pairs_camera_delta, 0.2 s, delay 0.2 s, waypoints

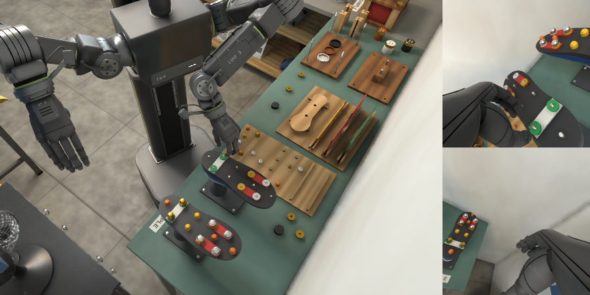R -293 -5 645, -2 55 83, 52 71 -46, 81, tips 13 -10 103, 18 89 104, 3 90 105, -11 90 102, -24 88 86. L 8 2 939, -1 55 83, -69 -61 39, 28, tips 13 -19 105, 20 -60 105, 5 -60 105, -8 -33 55, -18 -32 50. Base. Camera 1015, 2 -55 -83

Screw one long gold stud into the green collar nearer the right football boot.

R: position x=+0 y=+0 z=+0 rotation rx=-0.1 ry=+0.0 rz=+0.0 | L: position x=-1 y=-2 z=-4 rotation rx=+0.2 ry=+0.1 rz=+0.1 grip=+1 thumb thumb_x=-1 thumb_y=+0 thumb_z=+0 index index_x=+0 index_y=+1 index_z=+0 middle middle_x=+0 middle_y=+0 middle_z=+0 ring ring_x=+0 ring_y=+0 ring_z=+0 little little_x=+0 little_y=+0 little_z=+0 | base forward=+0 left=+0 turn_left=+0.0
